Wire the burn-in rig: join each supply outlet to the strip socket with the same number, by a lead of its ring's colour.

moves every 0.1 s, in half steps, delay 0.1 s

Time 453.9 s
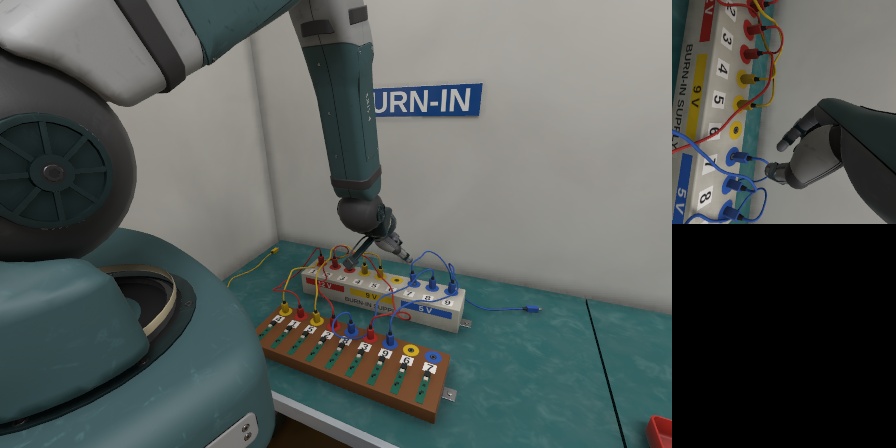C523 R535593415562577511483499599010t515529624i515564625m507544574e496467357

R506512501497506510500
hold
R500500500
hold
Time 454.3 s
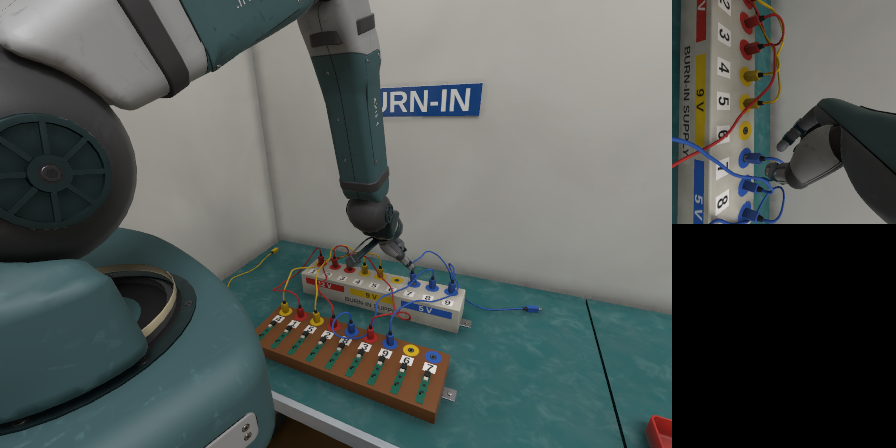C523 R536596416558581507487500599010t515529624i515564625m507544574e497468358

hold
hold
R506512501500500500500
R512526503500502500500
R516530505
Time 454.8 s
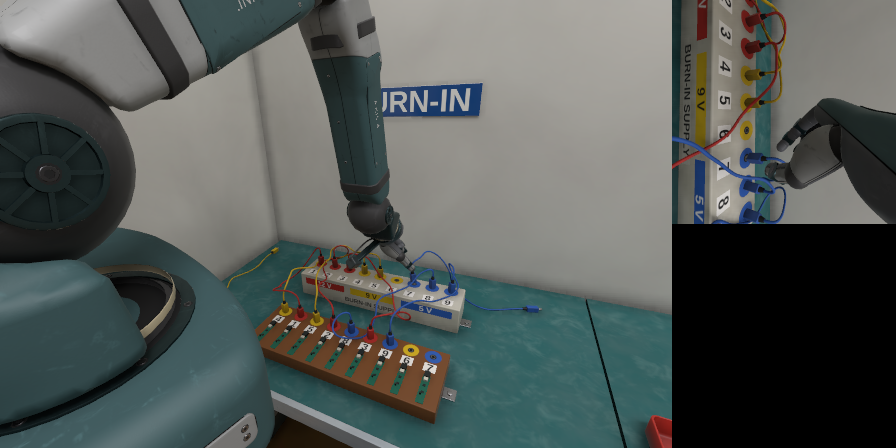C523 R537598416558581507488500599010t515529624i515564625m507544574e498470359

R515524506500502500500
R507514502
R503506500
hold
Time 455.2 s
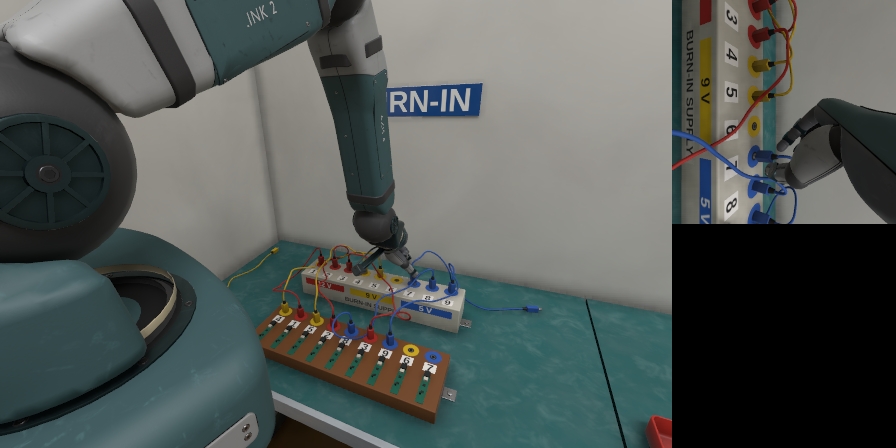C523 R539602417558581506488500599010t515529624i515564625m507544574e499474360

hold
Rt500503500i500497500
Rt500505500i500496500
Ri500495500
Rt500504500i500495500
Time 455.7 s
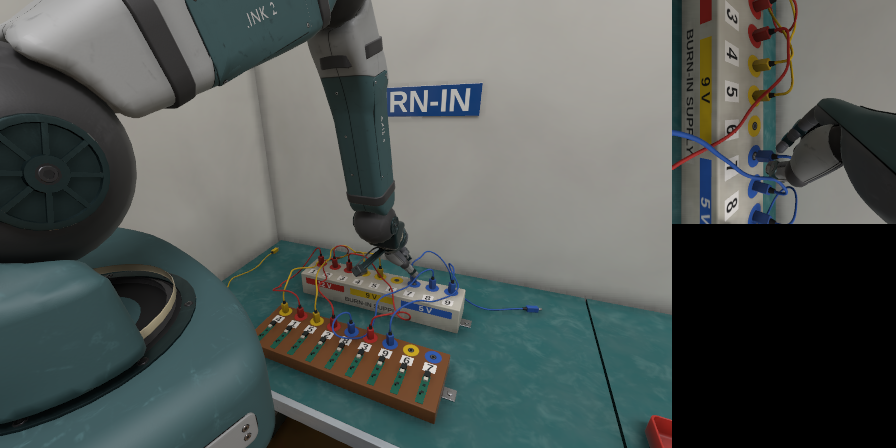C523 R539602417558581506488500599004t515533624i515561625m507544574e499474360

Rt500504500i501495500
Rt500504500i501495500
Rt500504500i501495500
Rt500501499i500498499
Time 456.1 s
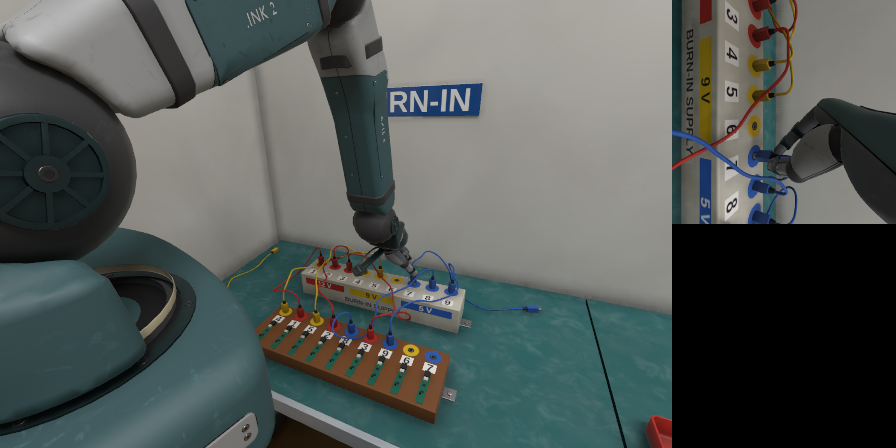C523 R539602417558581507488500599000t515536625i516556626m507544574e499474360

Rt501505498i501495498m500500499
Rt501506498i501494498m500500497
Ri501494498
Rt501507498i501493497m500500497
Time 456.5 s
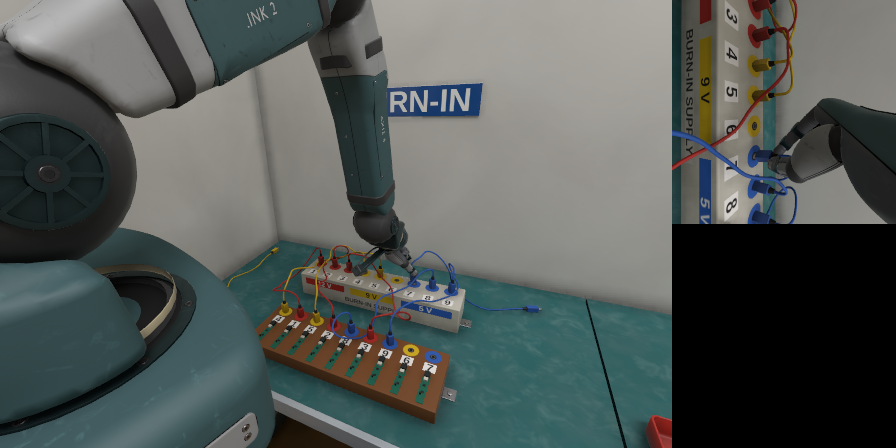C523 R539602417558581507488500599000t515537624i516555625m507544572e499474360

Ri501492497m500500497
Rt500508498m500500497
Rm500500497
Rt501509497i502491497m500500497
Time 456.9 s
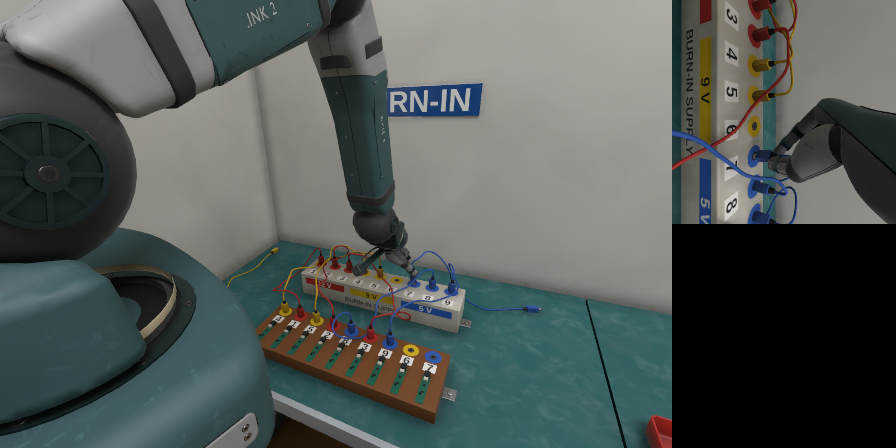C523 R539602417558581507488500599000t515538624i516555625m507544568e499474360

R503502500t501511496i502489496m500500497
R506504501i502488496m500500497
R507506499500502500500t501512496i502487495m500500497
R504508499t501514495i502486494m500501498
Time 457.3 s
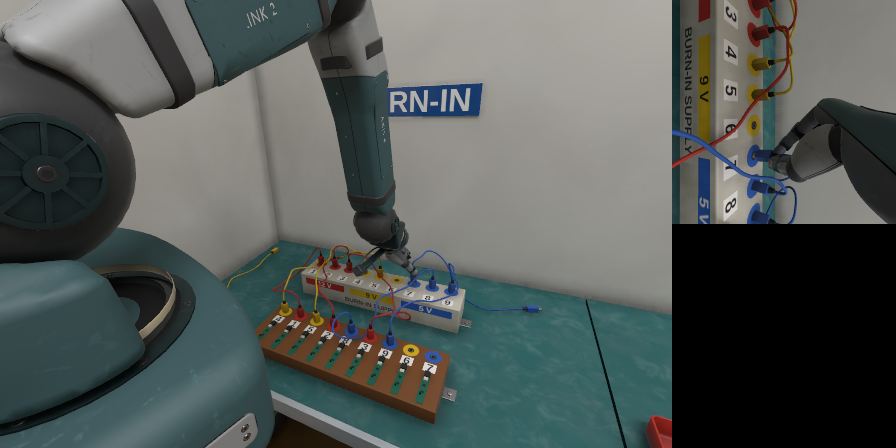C523 R540602417559581507489500599000t515538624i516554625m507544564e500474360

Rt502515494i503484493
R500508497
hold
hold
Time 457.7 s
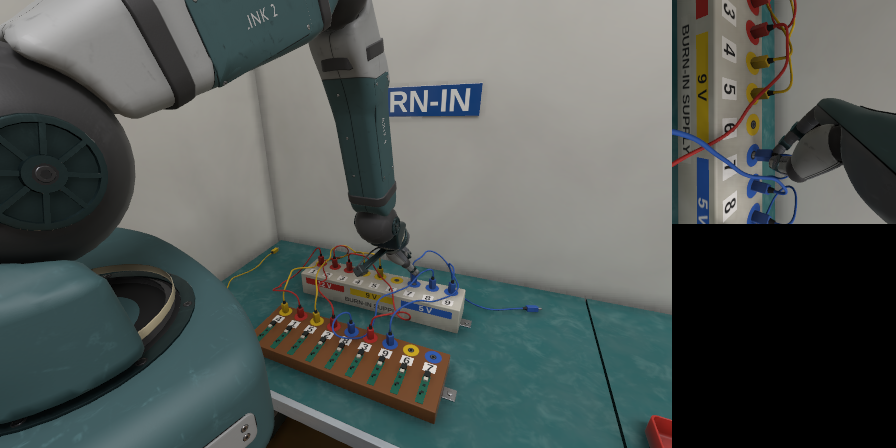C523 R540602417559581507489500599000t515539623i518554625m507545563e500475360

R499510496
R501512494
R501516494
R501518494
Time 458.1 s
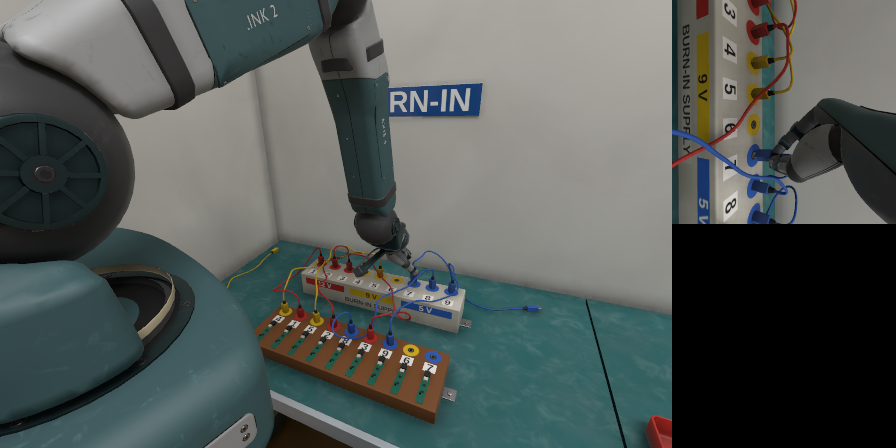C523 R540602417559581507489499599000t515539623i518554625m507545563e500475360

R499518493
R501520492
R501522492
R503524490
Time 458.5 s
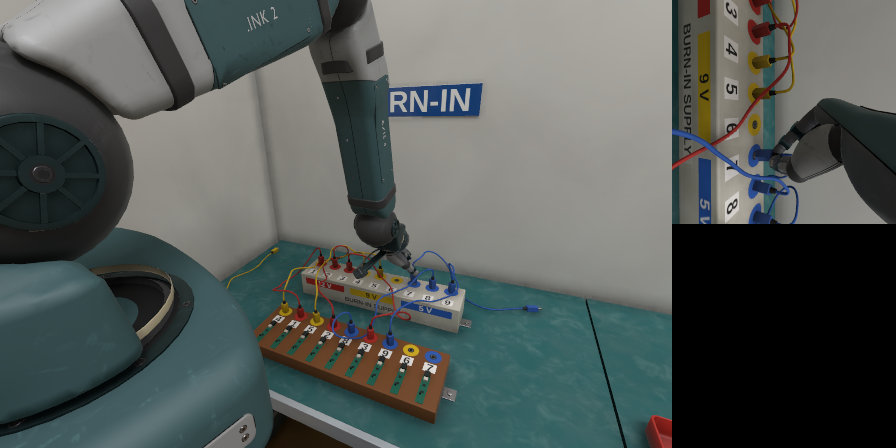C523 R540603417559581507489499599000t515539623i518555625m507545563e500476360

R501522492
R500522490
hold
hold
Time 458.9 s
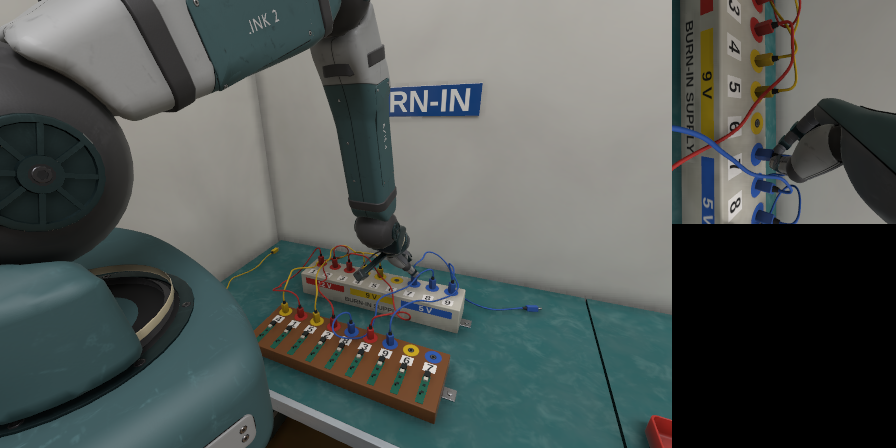C523 R540604417559580507489499599000t514539623i518555625m507545563e500476360

R498516491
R498508491
R499502493
R499498493
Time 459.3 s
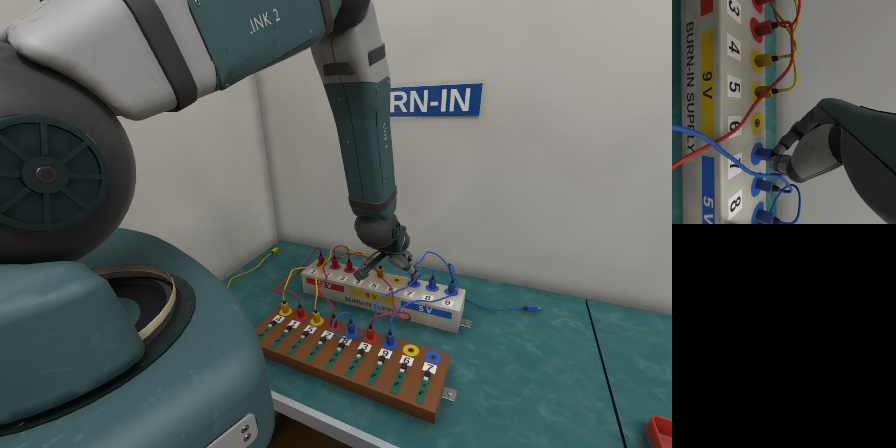C523 R540603416559581507489499599000t515539623i518555625m507545563e500475360

R499496493t501509497i500490496m500499502
Rt500498500i499501499m499500506
Rt500491501i498509500m500497508
Rt500489501i498509500m500499504
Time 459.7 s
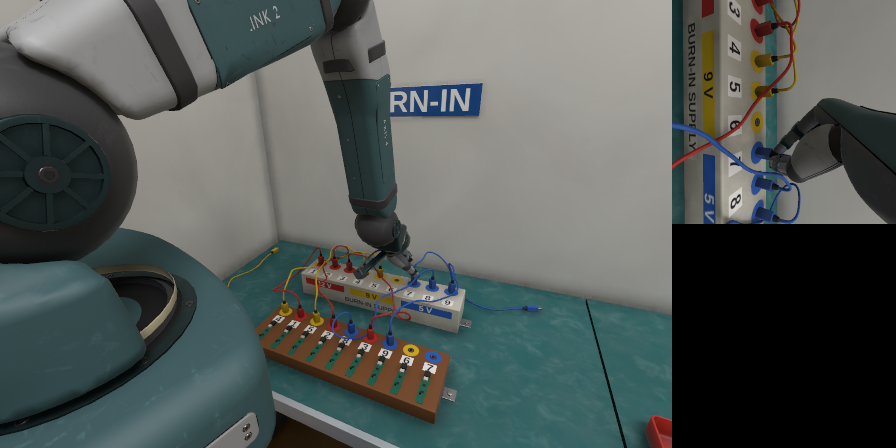C523 R540603416559581506489500599000t515537623i516559625m506544569e500475359

Ri498508500m500500502
Rt500496500i499503500m500500502
Rt500499500m500500502
R499498498i500499500m500500502
R490480497m500500502
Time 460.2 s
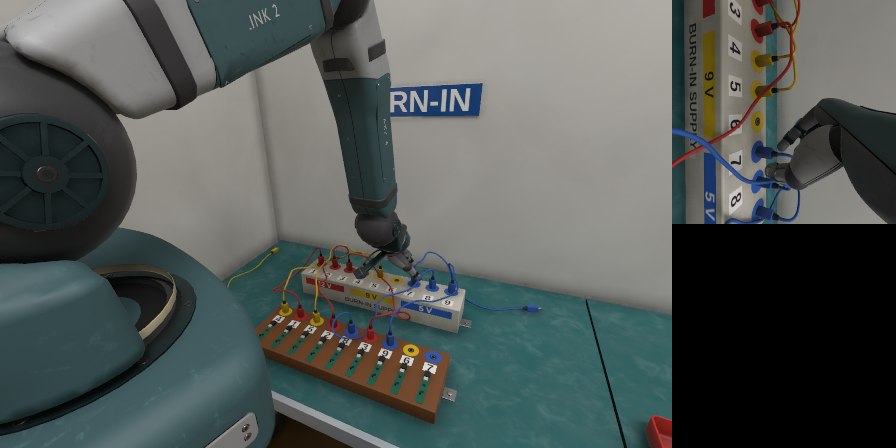C523 R540603415559581506489500599011t515529624i515565625m507543572e500474359

R480460498500498500500t500498500i500502500
R473444498500496500500
R472432496500494497500t500498500
R482416496502494496500
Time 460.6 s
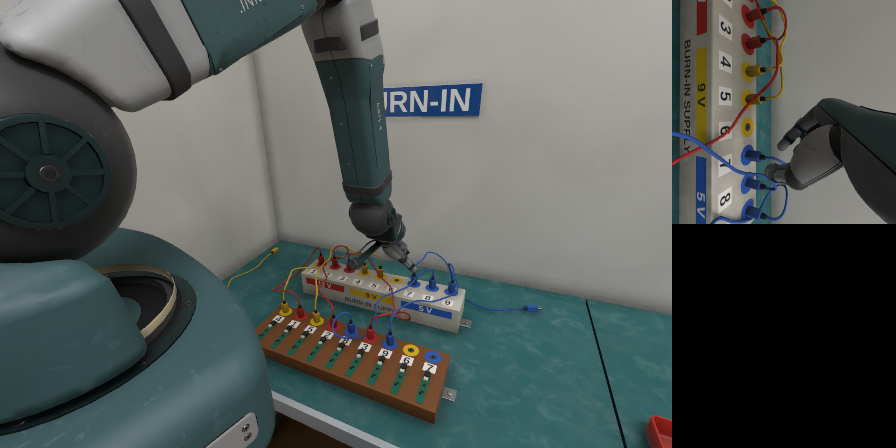C523 R536594415558581508487500599013t515527624i515567625m507543574e496464356

R493406498501496494500
R516404495501498492500
R539414492503502490500
R569444487503506490500
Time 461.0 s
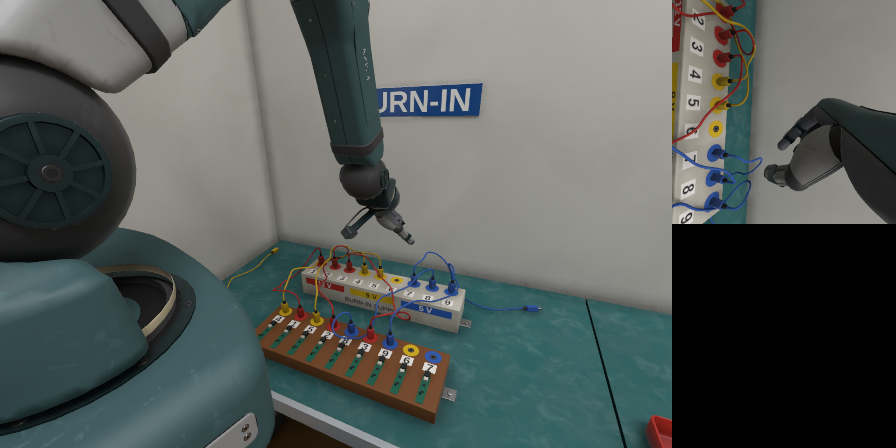C523 R536574414562577510484499599014t515526624i515567625m507543574e491450347

R593476483501510489500
R605500482500512490500
R607510481501514492500
R605516479501514492500
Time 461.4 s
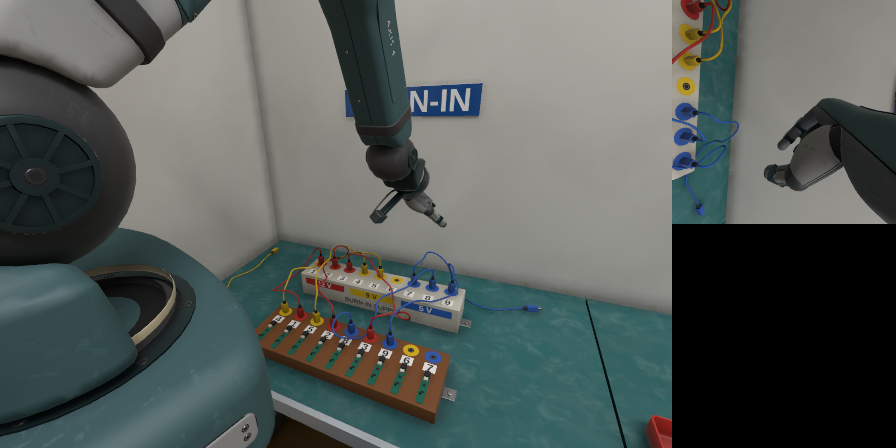C523 R555569411568573506492500600014t515526624i515567625m507543574e499453344

R602522479501512489500
R601526480501510489500
R602528482500510490500
R602528482500510490500
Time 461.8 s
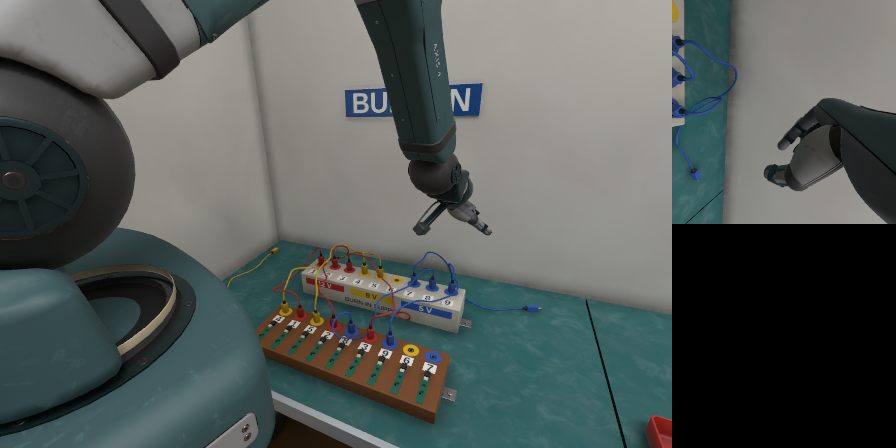C523 R577574407573568500500499600014t515526624i515567625m507543574e510462344

R601528480500510490500
R601528480500510490500
R599530481500508490500
R591542483499506488500
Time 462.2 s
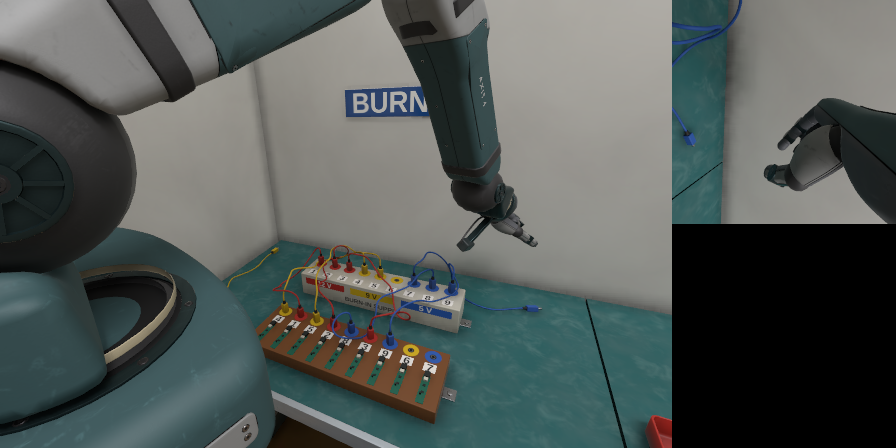C523 R599580403578563495507499600014t515526624i515567625m507543574e519475343

R575560485497504490500
R544580491498502491500
R515592496498498491500
R500580500
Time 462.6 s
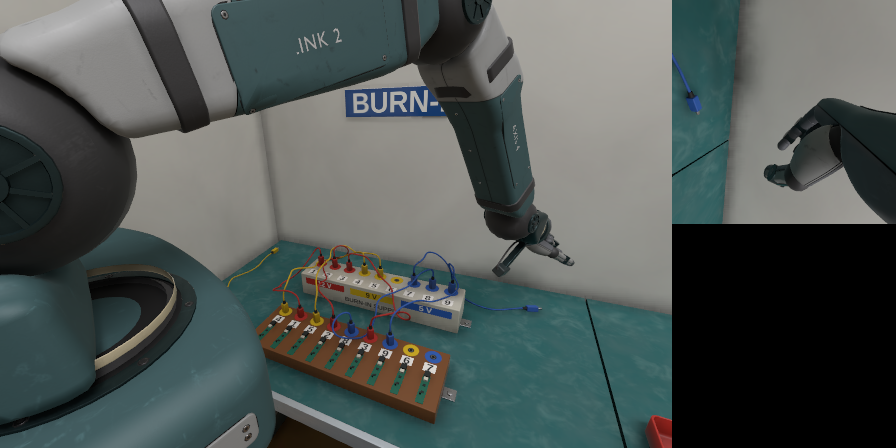C523 R612593400581558492510500599014t515526624i515567625m507543574e526493343

R496558501
R498528501502500499500
R498510501
hold
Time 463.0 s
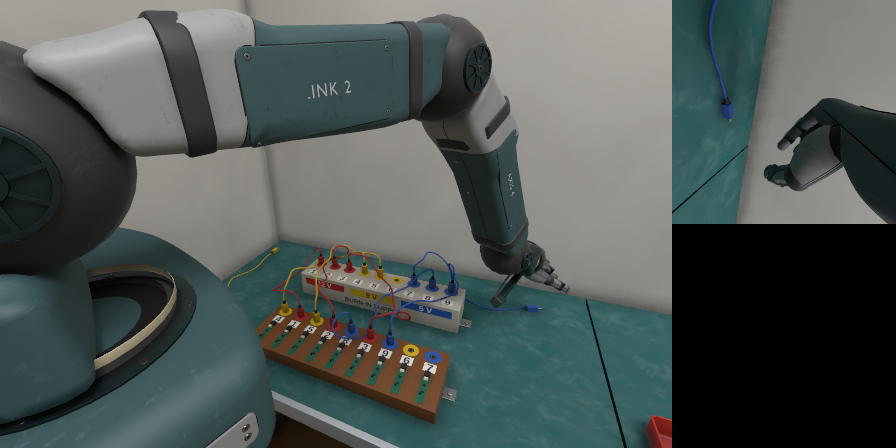C523 R612603400583556492509500600014t515526624i515567625m507543574e526500344

hold
hold
hold
R491516505500498500500
R483532511
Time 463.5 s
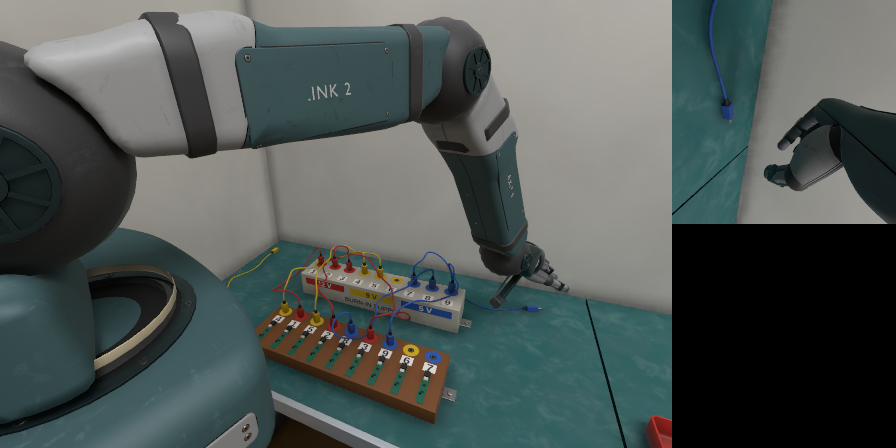C523 R612604400583556492509500600014t515526624i515567625m507543574e526501344

R479544516500496500500
R478550517500496500500
R476552518500496500500
R476550518500496500500
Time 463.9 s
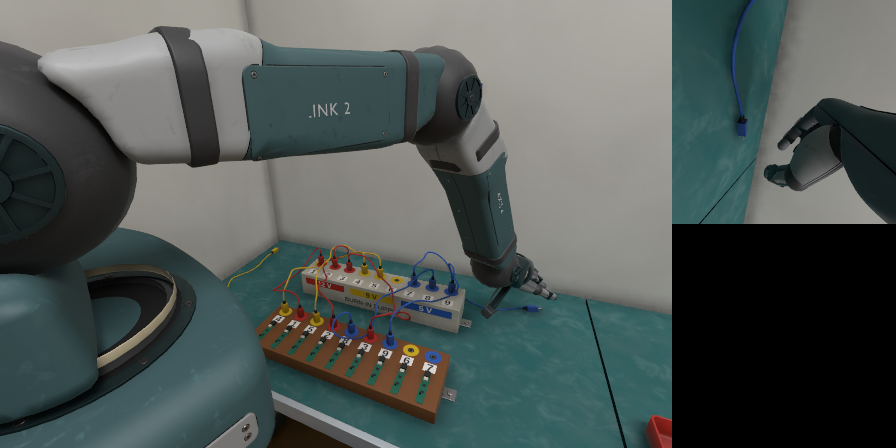C523 R608613404583556495506500600014t515526624i515567625m507543574e525510346

R481544515500496500500
R486538511
R492532506500498500500
R495526504
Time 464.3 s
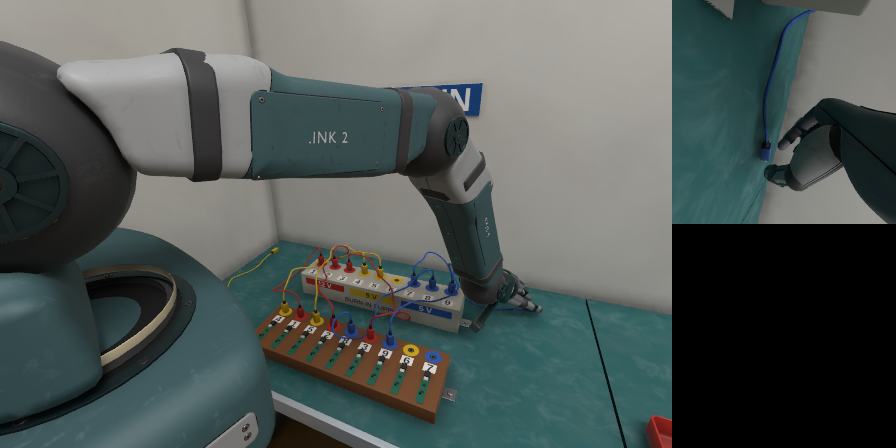C523 R604622406583556497504500600014t515526624i515567625m507543574e523518347

R498514501
hold
hold
Rt500505500i500496500
hold
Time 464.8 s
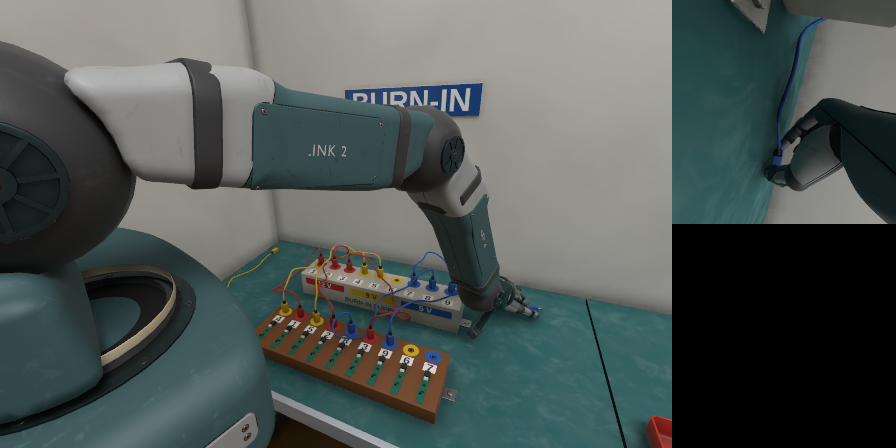C523 R604625406583556497504500600014t515526624i515567625m507543574e523520347

Ri500495500
Rt501504500i501495500
Rt501504500i501495500
Ri501494500
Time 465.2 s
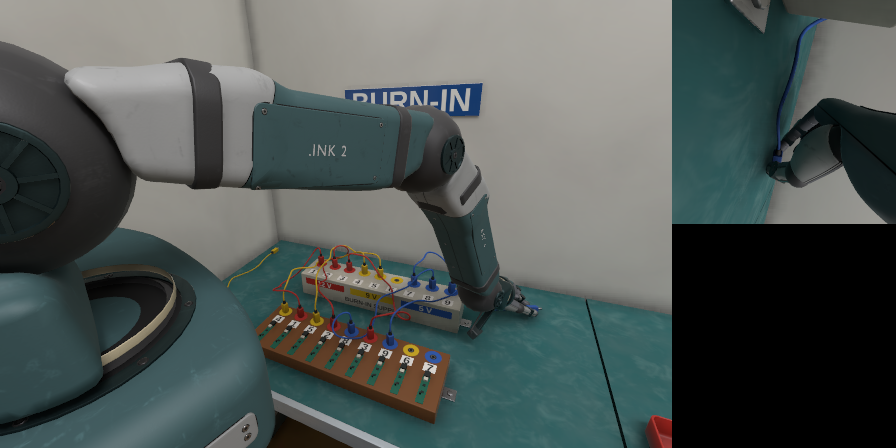C523 R604625407583556497504500600006t515532624i515562626m507543574e523520347

Rt500504500i501494500
Rt500504500i501493499
Rt500500499i500496499
Rt500505498i501492497
